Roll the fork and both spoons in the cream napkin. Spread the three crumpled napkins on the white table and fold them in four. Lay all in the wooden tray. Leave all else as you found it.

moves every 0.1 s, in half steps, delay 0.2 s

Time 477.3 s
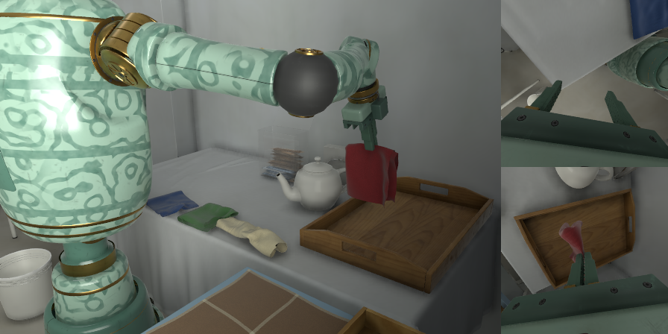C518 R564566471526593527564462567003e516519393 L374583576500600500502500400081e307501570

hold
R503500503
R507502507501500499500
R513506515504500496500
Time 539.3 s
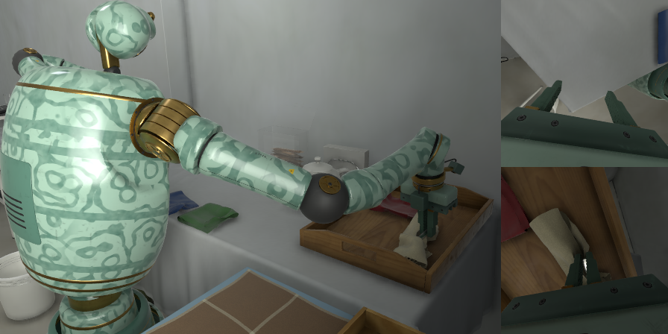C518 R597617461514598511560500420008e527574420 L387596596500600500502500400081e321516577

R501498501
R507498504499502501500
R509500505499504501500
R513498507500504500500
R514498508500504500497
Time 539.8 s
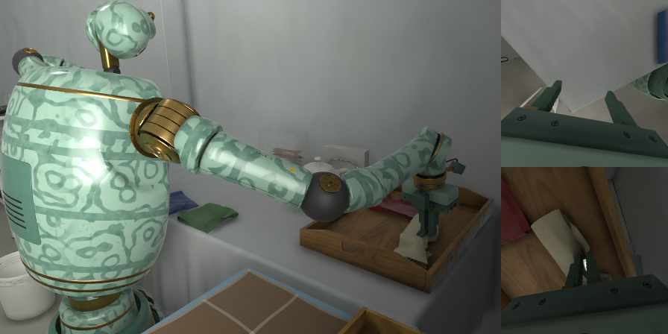C518 R598617462513599510560500420007e528574421 L387596596500600500502500400081e321516577

R516498510499504501500
R516498510499506501500
R516498510500506500500
R516498510500504500500
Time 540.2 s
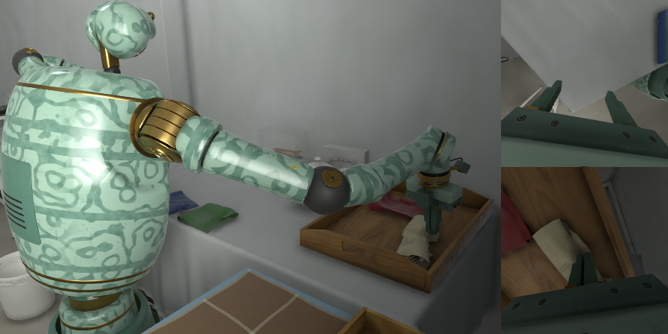C518 R601617463512599509557501418002e530573427 L387596596500600500502500400081e321515577

R516498510499504501500
R514498508497504500500
R511498508499504499500
R509498505500504500500
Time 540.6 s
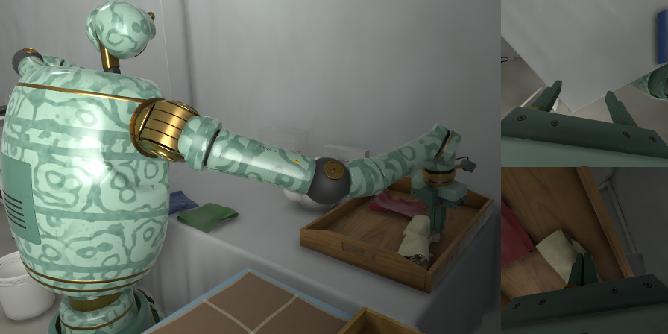C518 R605617465512599508554501416002e531571433 L387596596500600500502500400081e321515577

R507498504
R506498503
R503498500
hold
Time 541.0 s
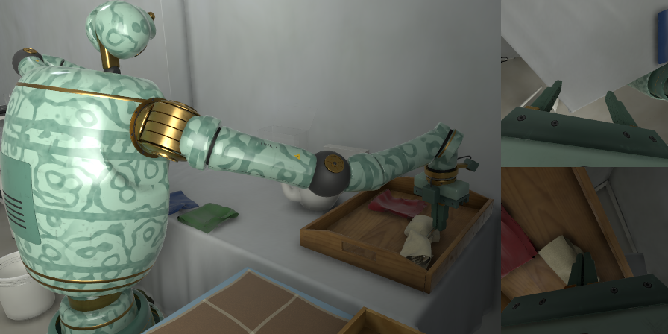C518 R607617467512599508552501415002e532569438 L387596596500600500502500400081e321515577

hold
hold
hold
R497500497
R496500496
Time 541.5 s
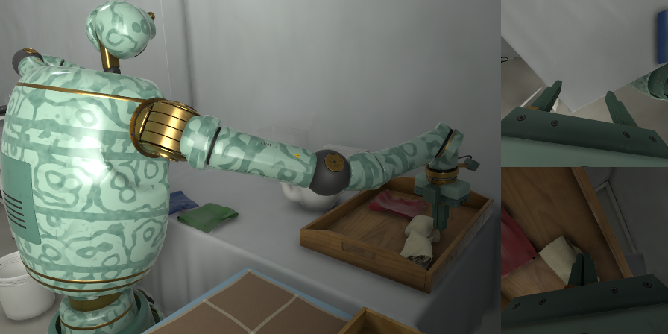C518 R607617467512599508552501415002e533569438 L387596596500600500502500400081e321516577

R493500493
R491498492
R491498492501500499500
R490500490
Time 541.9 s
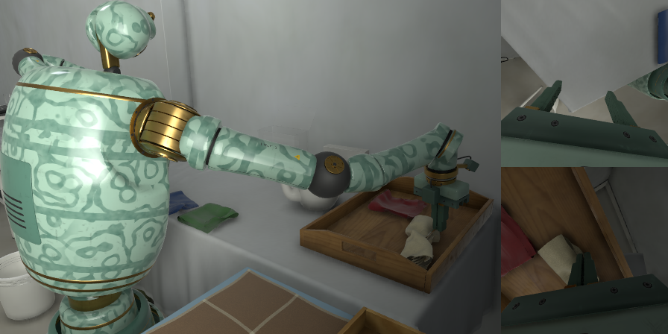C518 R606617466512599508552501415002e532570436 L387596596500600500502500400081e321516577

R488500489501502499500
R488500489
R488500489501500499500
R487500488
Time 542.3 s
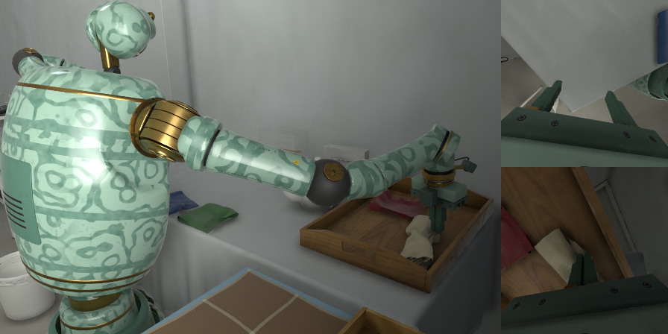C518 R604617464513599508552500414002e531572431 L387596596500600500502500400081e321516577

R487500488501500499500
R487500488501500499500
R488500489
R490498490501500499500
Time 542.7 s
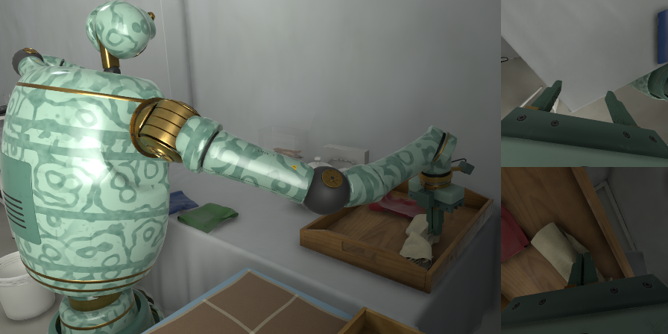C518 R602617462514599509551500414002e529574426 L387596596500600500502500400081e321516577

R491500492
R493500490501500499500
R493500493
R494500494
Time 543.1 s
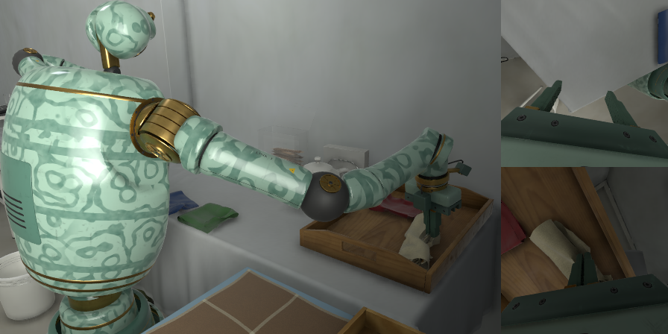C518 R600617460516598510552500414002e528574421 L387596596500600500502500400081e321516577

R497500497
hold
R499500499
hold
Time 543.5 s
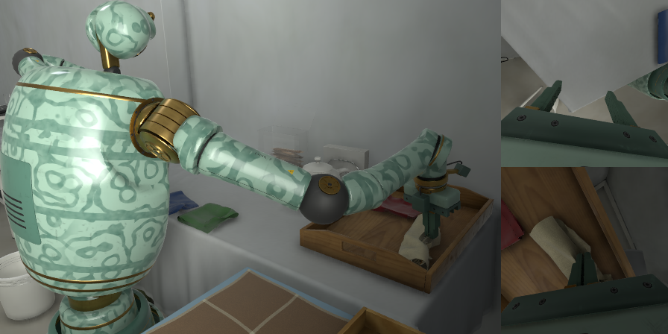C518 R599617459516598510552500414002e527574419 L387596596500600500502500400081e321516577

hold
hold
hold
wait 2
R501500499501500499506
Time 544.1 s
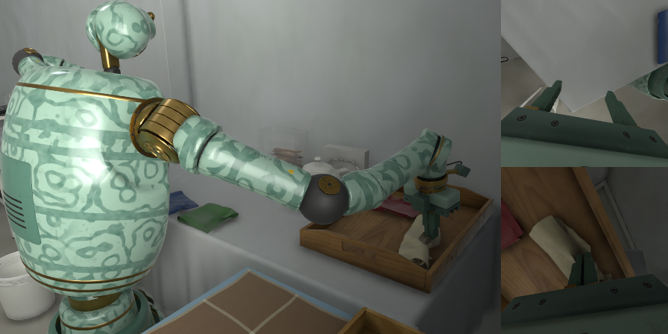C518 R598617459516598510552500414002e527574419 L387596596500600500502500400081e321516577

R501500499500500500508
R500500497500500500500
R501500499500500500504
R503500497
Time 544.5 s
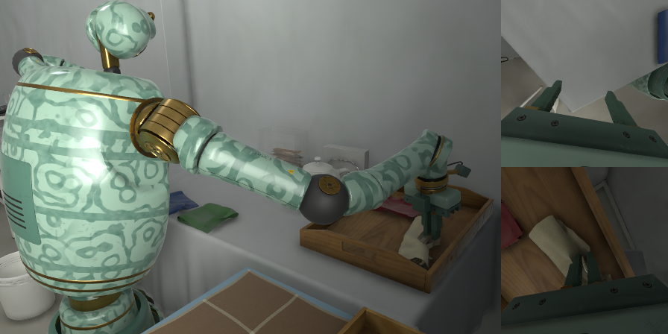C518 R599617458516598510552501414010e527574419 L387596596500600500502500400081e321516577

hold
hold
hold
hold
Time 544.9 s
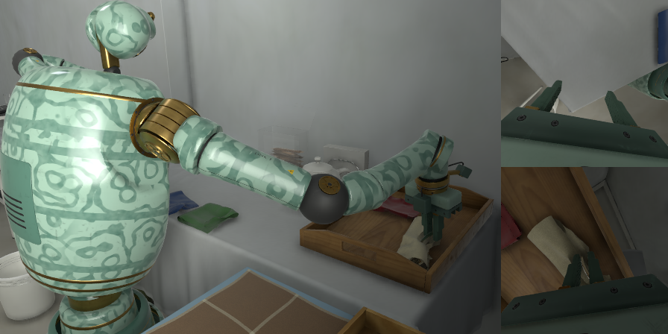C518 R599618458516598510552500414014e527574419 L387596596500600500502500400081e321515577

R499500499
R499502499
hold
hold
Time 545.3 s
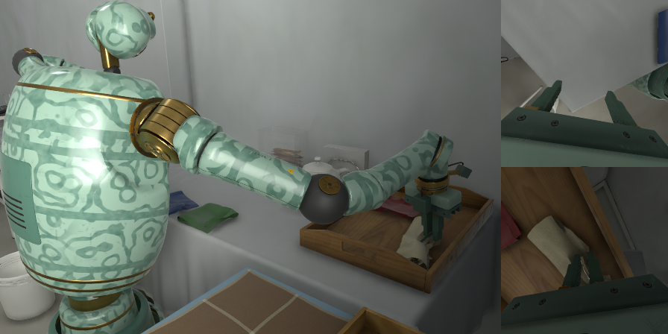C518 R599618458516598510552500414014e527574419 L387596596500600500502500400081e321516577

hold
R499490501501498499504
R500480503501498499508
R500470503500498500500
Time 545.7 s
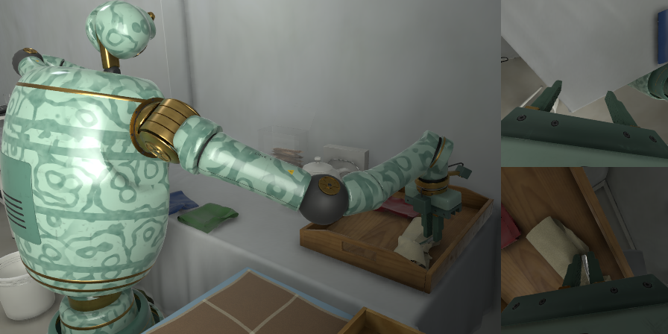C518 R599618458516598510552500414014e527574419 L387596596500600500502500400081e321516577

R500462506500496500504
R500458506501494499500
R500458506500496497504
R499468504501496499500
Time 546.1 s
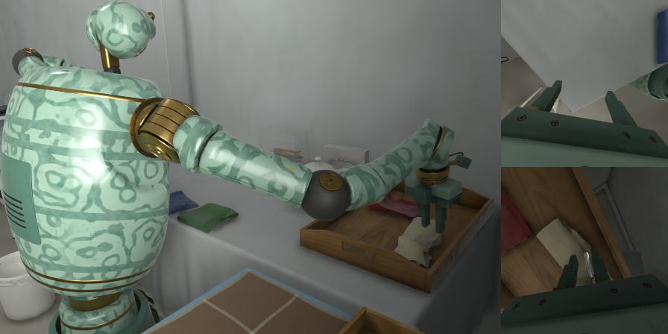C518 R599611459516598511554501416026e528572419 L387596596500600500502500400081e321515577

R500476503
hold
R500496500
hold
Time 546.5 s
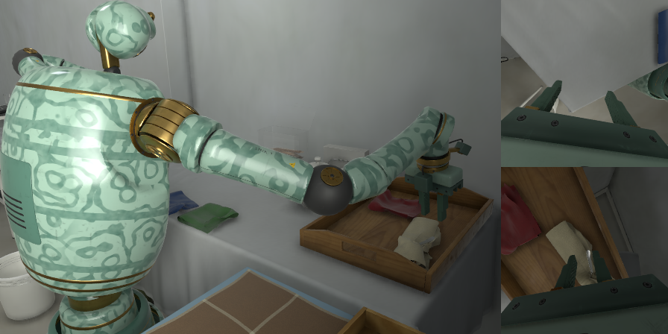C518 R599605460517598512556501417030e529570419 L387596596500600500502500400081e321516577

hold
R496500510501498499505
R492500520503496497510
R488500536504494496500
R486502550506494494505
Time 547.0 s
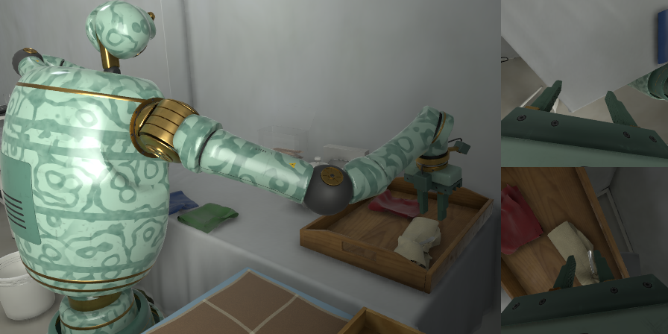C518 R599605461517598513557501418040e529570419 L387596596500600500502500400081e321515577

R480504564507492493500
R478504573507490493505
R476504577508488491500
R476506583510488490505
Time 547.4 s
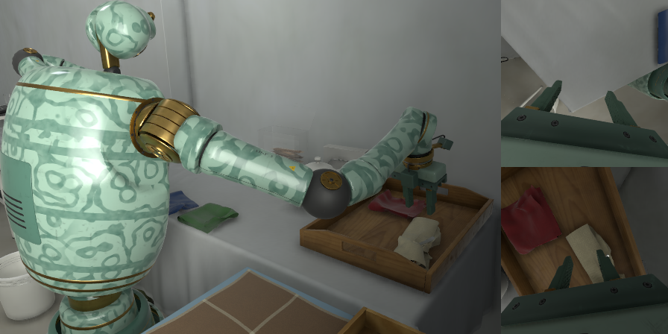C518 R595606473521596518561501421050e528573421 L387596596500600500502500400081e321516577

R476508583510488490500
R478506578510490490505
R482506568507490490500
R486508558505492491505
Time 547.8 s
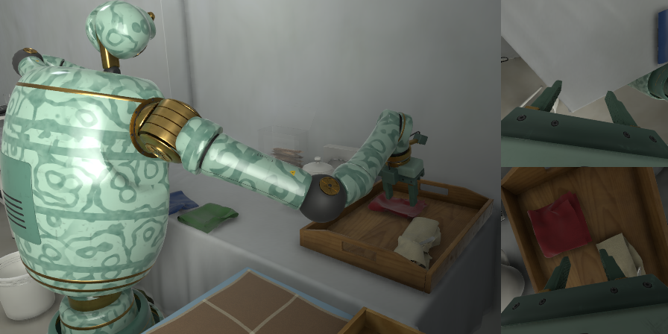C518 R590607490526593526568501427060e528577426 L387596596500600500502500400081e321515577

R491510547507494493500
R496510533506496494500
R500514517
R502518507
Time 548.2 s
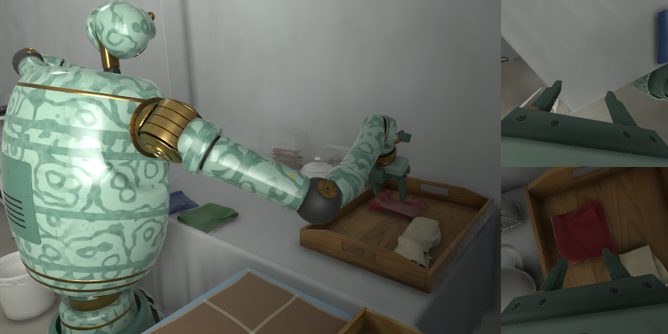C518 R588610502530590531572500430065e527581432 L387596596500600500502500400081e321515577

R502526504501500499500
R503530503
R503530500501500499500
R501528501
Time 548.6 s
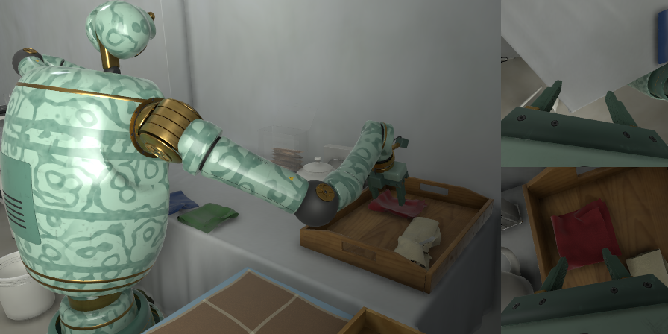C518 R589614504531590532572500431065e526583434 L387596596500600500502500400081e321515577

R501522501
R503516503
R506508506
R507502510
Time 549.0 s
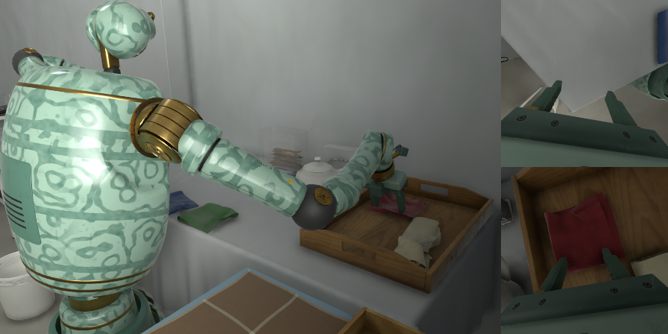C518 R589620505531589532572500431065e525585434 L387596596500600500502500400081e321516577

R513500512
R515498517
R517498519
R520498522501500499500
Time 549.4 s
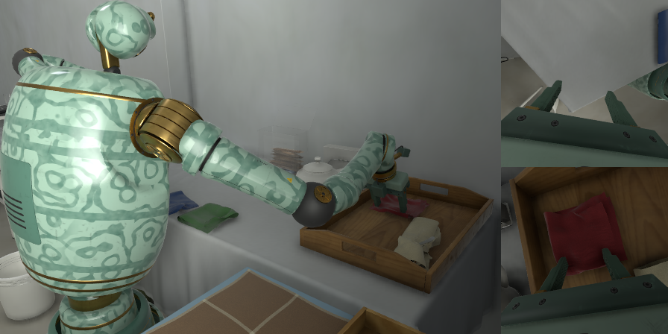C518 R592621507531589532572500431065e525585437 L387596596500600500502500400081e321516577

R522498524
R522498524
R522498524
R523498525
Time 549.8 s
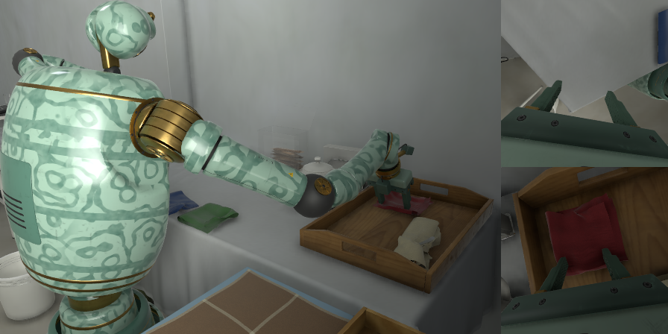C518 R596620512531589533572500431065e526583444 L387596596500600500502500400081e321516577

R523498525
R522498524
R522498521
R520498519
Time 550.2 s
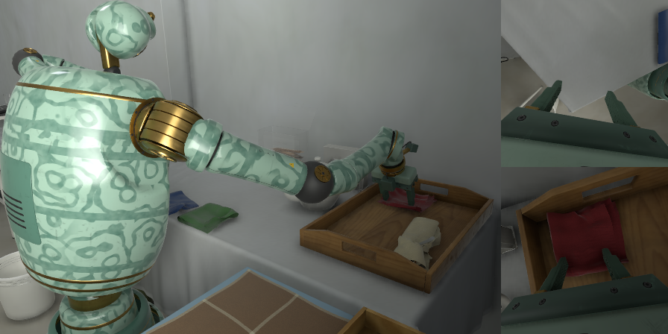C518 R601621517531589533572501431065e527579453 L387596596500600500502500400081e321515577

R516498518
R512498514
R509498508
R506498506
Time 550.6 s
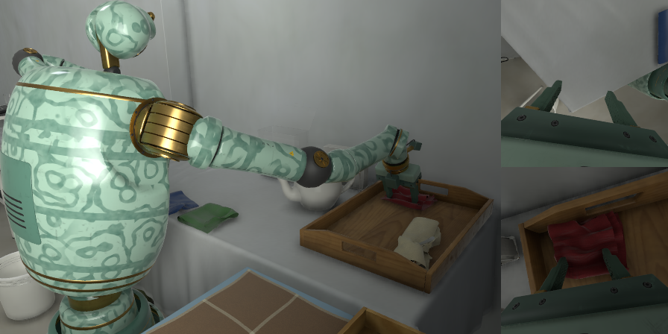C518 R605621521531589533572501431065e528573462 L387596596500600500502500400081e321515577

hold
hold
hold
R500494497
R500490500
